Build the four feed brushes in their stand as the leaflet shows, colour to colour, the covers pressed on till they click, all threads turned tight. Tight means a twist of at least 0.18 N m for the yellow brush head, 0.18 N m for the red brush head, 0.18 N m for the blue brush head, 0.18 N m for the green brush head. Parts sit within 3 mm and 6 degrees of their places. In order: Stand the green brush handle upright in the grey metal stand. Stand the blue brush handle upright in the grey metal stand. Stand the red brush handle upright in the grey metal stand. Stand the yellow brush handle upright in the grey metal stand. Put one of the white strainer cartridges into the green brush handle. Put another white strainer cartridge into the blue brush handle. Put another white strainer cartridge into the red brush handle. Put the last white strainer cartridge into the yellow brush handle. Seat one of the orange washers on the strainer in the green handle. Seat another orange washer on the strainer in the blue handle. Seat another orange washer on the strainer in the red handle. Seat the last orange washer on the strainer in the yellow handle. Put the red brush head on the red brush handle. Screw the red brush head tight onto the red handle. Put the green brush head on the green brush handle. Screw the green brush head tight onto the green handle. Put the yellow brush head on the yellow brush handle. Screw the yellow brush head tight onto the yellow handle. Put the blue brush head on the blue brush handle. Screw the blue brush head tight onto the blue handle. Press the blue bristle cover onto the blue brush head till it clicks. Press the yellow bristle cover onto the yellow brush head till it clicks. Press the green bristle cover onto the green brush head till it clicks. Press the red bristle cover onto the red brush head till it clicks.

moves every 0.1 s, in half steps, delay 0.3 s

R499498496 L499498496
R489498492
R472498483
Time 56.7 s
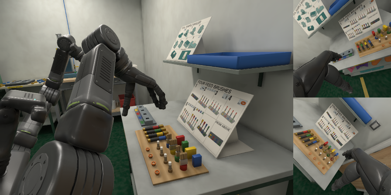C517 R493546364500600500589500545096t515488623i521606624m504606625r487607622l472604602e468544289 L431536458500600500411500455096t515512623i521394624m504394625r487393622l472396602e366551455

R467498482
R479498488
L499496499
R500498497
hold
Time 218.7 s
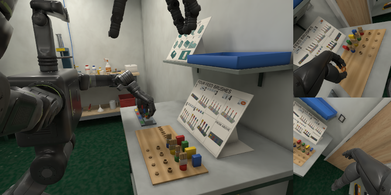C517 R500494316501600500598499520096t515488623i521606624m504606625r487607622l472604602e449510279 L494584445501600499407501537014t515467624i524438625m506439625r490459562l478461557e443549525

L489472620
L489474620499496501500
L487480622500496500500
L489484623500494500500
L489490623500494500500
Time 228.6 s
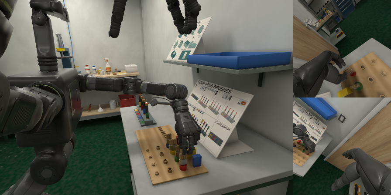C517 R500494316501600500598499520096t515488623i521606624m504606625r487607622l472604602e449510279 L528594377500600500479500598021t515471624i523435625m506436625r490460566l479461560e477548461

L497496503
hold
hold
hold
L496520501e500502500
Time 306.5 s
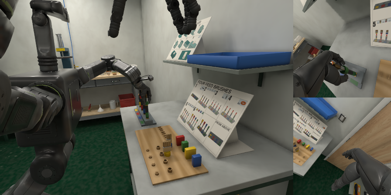C517 R500494316500600500598500520096t515488623i521606624m504606625r487607622l472604602e449510279 L495581490501600499463500407033t515478625i523429626m506429625r490460566l479461559e435518530

L497498500501382501500t500497500i500503500m500502500e543462439
L497498500500408503500t500494500i500506500m500505500e529444436
L499498501500436500500t500494500m500505500e518424428
L500496503499466499500t500494500i500506500m500505500e506438445
Lt501500500i500501500m500505500
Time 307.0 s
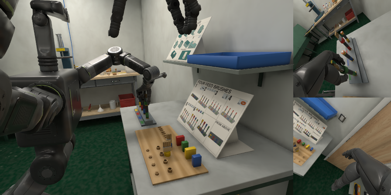C517 R500494316500600500598500520096t515488623i521606624m504606625r487607622l472604602e449510279 L495581490500600500558500418030t515476625i523431626m506431625r490460566l479461559e451508513

Lt501495499i500503499m500502499
Lt502487496i499506498m500504498r500500498l500500498
Lt502479494i499509498m499506497r500500497
Lt502481494i499509497m499507497l501500497
Lt502481495i498511497m500508497r500500497
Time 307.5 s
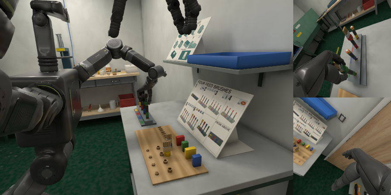C517 R500494316500600500598500520096t515488623i521606624m504606625r487607622l472604602e449510279 L495581490500600500574500432024t515474625i524435626m507435625r490460566l479461559e453497503

Lm500508497r500500497l501499498
Lt502482494i498512496m500508497r500500497l500500498
Lt502481494r500500497l500500498
L497498503500502500500l500500498
L497496503500512500500t503480494r500499497l500499498
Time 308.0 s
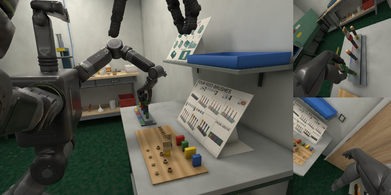C517 R500494316500600500598500520096t515488623i521606624m504606625r487607622l472604602e449510279 L495581490500600500573500432021t514471624i524434626m506436625r490460561l479460555e453497503

L497496503500530500500i498512497m500508497l500499498
L499498501500564500500e483492514
L499498501500596500500t503480493r499499499l500499499e471506541
L499498501500614500500e458518563
L497498503500618500500e447530577
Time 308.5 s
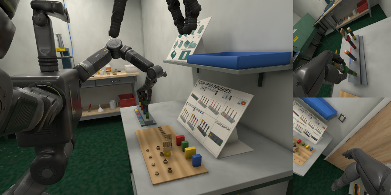C517 R500494316500600500598500520096t515488623i521606624m504606625r487607622l472604602e449510279 L495581490500600500564500423020t515471624i524434626m506437625r491459557l479460552e453496504

L499498501499620499500t501480494i498513496r500498499e436546586
L499498499499622499500e422562594
L499498501500620497500
L499498501499620499500e395568585
L499498501500620500500
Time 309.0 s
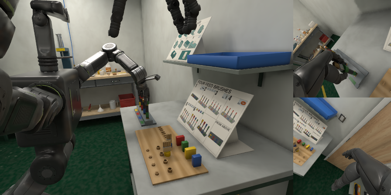C517 R500494316500600500598500520096t515488623i521606624m504606625r487607622l472604602e449510279 L495581490499600500474499403020t516471624i524434626m506437625r490457556l478459551e442502518

L497500503500620500500
L499500501499612499500
L500498503499600499500
L501500501497592500500
L501500501497586500500
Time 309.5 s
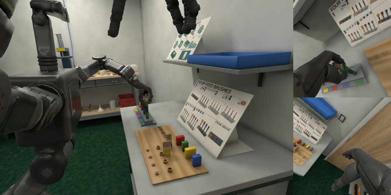C517 R500494316500600500598500520096t515488623i521606624m504606625r487607622l472604602e449510279 L494581490499600501404499471020t515471624i524434626m506437625r490457556l478459551e418517536

L501498501497582500500
L501498501497584500500
L501498501500588500500
L500498500500588500500
L500500500500596500500t500480493l500499500
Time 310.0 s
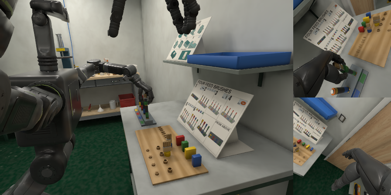C517 R500494316500600500598500520096t515488623i521606624m504606625r487607622l472604602e449510279 L494581490500600501410500544020t515471625i524434626m506437625r490457556l478459551e406524540

L500500500499606501500
L500500500499614501500
L500498500500618500500
L500498500500622500500e601496456
L500498500500620500500
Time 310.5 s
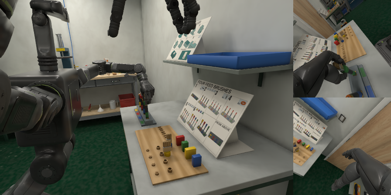C517 R500494316500600500598500520096t515488623i521606624m504606625r487607622l472604602e449510279 L495581490500600500469500595020t514471624i524435626m506437625r490457556l478458551e416526539

L500498500500620500500
L500498500503618500500t501481494m500507497e583494444
L499498501503594500500t501491498i499506499m500503499
L499498501503550500500t500501500i500499500m500500501
Lm500499500
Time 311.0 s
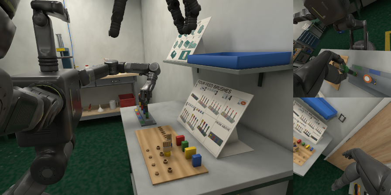C517 R500494316500600500598500520096t515488623i521606624m504606625r487607622l472604602e449510279 L495581490500600499563501577020t514471624i524435626m506437625r490457556l478458551e439527529

Lt500501500i500498500m500498500
Lt500501500i500498500m500498500
Lt500503500i500497500m500497500
Lt500504500i500497500m500495500r500501502l500500502
L499498501r500502506l501502505
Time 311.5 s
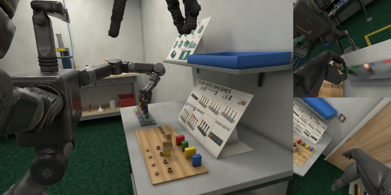C517 R500494316500600500598500520096t515488623i521606624m504606625r487607622l472604602e449510279 L495581490500600500584500553025t514473625i524432626m506435625r490457556l478458551e447526523

Lr500501504l501504504
L499498501500502500500i499500499r500503504l501502504
Lr500502504l500500503
L499498501500500500500t501500500l500499503
L499500501500472500500l500500502
